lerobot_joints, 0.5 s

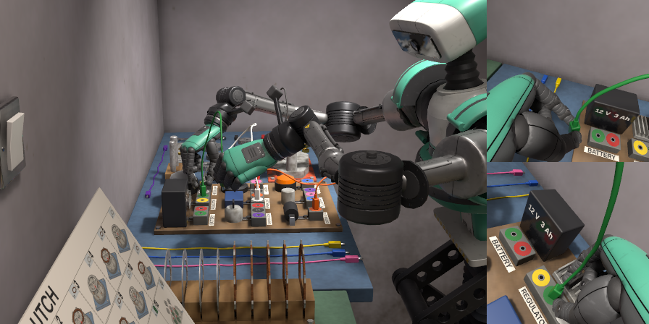R joints 65 49 -40 91 80 -69 -4, 605 -205 61, -4 19 -98, 83 55 7, 12, tips 15 28 124, 15 65 125, 6 44 72, -10 41 63, -22 39 59. L joints 100 38 -87 121 37 -76 136, 544 -21 131, 36 -61 -71, -86 -51 0, 1, tips 15 -35 124, 16 -58 126, 6 -45 65, -10 -42 58, -22 -41 53. Torso joints 191. Base. Camera 495 1373 591, 1 -96 -29, -100 0 -2
{"right_j1.pos": 64.8, "right_j2.pos": 49.4, "right_j3.pos": -40.4, "right_j4.pos": 90.6, "right_j5.pos": 79.9, "right_j6.pos": -69.0, "right_j7.pos": -3.5, "right_grip.pos": 12, "right_thumb_x.pos": 14.6, "right_thumb_y.pos": 27.9, "right_thumb_z.pos": 124.0, "right_index_x.pos": 14.9, "right_index_y.pos": 65.3, "right_index_z.pos": 125.3, "right_middle_x.pos": 6.3, "right_middle_y.pos": 43.5, "right_middle_z.pos": 71.5, "right_ring_x.pos": -9.8, "right_ring_y.pos": 40.9, "right_ring_z.pos": 62.8, "right_little_x.pos": -21.5, "right_little_y.pos": 38.8, "right_little_z.pos": 58.7, "left_j1.pos": 99.8, "left_j2.pos": 37.6, "left_j3.pos": -87.1, "left_j4.pos": 121.4, "left_j5.pos": 36.7, "left_j6.pos": -76.0, "left_j7.pos": 135.7, "left_grip.pos": 1, "left_thumb_x.pos": 15.2, "left_thumb_y.pos": -35.4, "left_thumb_z.pos": 124.3, "left_index_x.pos": 15.7, "left_index_y.pos": -58.2, "left_index_z.pos": 126.0, "left_middle_x.pos": 6.5, "left_middle_y.pos": -44.7, "left_middle_z.pos": 65.4, "left_ring_x.pos": -10.2, "left_ring_y.pos": -42.3, "left_ring_z.pos": 58.3, "left_little_x.pos": -21.9, "left_little_y.pos": -41.0, "left_little_z.pos": 52.7, "t1.pos": 191.5, "forward.pos": 0.0, "left.pos": 0.0, "turn_left.pos": 0.0}

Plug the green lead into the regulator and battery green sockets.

{"right_j1.pos": 73.7, "right_j2.pos": 46.7, "right_j3.pos": -38.9, "right_j4.pos": 86.1, "right_j5.pos": 81.8, "right_j6.pos": -77.9, "right_j7.pos": -2.4, "right_grip.pos": 12, "right_thumb_x.pos": 14.6, "right_thumb_y.pos": 27.9, "right_thumb_z.pos": 125.0, "right_index_x.pos": 14.3, "right_index_y.pos": 65.8, "right_index_z.pos": 125.0, "right_middle_x.pos": 6.3, "right_middle_y.pos": 43.6, "right_middle_z.pos": 74.4, "right_ring_x.pos": -9.8, "right_ring_y.pos": 39.9, "right_ring_z.pos": 65.7, "right_little_x.pos": -21.5, "right_little_y.pos": 39.2, "right_little_z.pos": 60.0, "left_j1.pos": 100.5, "left_j2.pos": 34.1, "left_j3.pos": -86.7, "left_j4.pos": 119.0, "left_j5.pos": 37.0, "left_j6.pos": -80.1, "left_j7.pos": 137.5, "left_grip.pos": 0, "left_thumb_x.pos": 16.1, "left_thumb_y.pos": -42.3, "left_thumb_z.pos": 122.3, "left_index_x.pos": 16.8, "left_index_y.pos": -51.0, "left_index_z.pos": 123.9, "left_middle_x.pos": 6.5, "left_middle_y.pos": -44.2, "left_middle_z.pos": 64.6, "left_ring_x.pos": -10.6, "left_ring_y.pos": -42.1, "left_ring_z.pos": 57.5, "left_little_x.pos": -21.4, "left_little_y.pos": -41.5, "left_little_z.pos": 52.2, "t1.pos": 191.6, "forward.pos": 0.1, "left.pos": -0.1, "turn_left.pos": 0.0}
